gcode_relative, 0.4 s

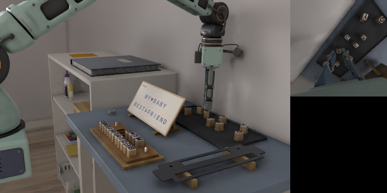R 670 57 61, 0 0 -100, -57 -82 1, 25. Base. Camera 59 -674 333, 44 86 -26, 89 -46 0

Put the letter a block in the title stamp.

G91 G1 X-0.3 Y0.0 Z-2.7
